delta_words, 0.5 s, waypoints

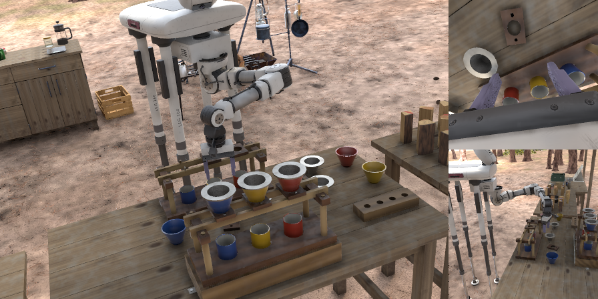R -114 833 1482, 0 100 1, -99 0 -12, 80. Base. Camera 1010, -5 45 89, 99 12 0

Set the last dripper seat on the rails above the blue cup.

R right 18 down 107 near 57 cw 6 B500500500
